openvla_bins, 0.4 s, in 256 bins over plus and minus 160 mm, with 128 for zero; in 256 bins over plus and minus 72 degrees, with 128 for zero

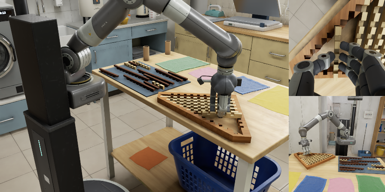R 313 61 1165, 3 87 49, 14 -49 86, 8, tips 0 -16 176, 30 15 178, 0 15 178, -30 15 178. Base. Camera 612, -2 -91 -42

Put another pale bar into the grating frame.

127 131 129 129 127 130 0 128 128 128 128 128 128 128 128 128 128 128 128 128 128 128
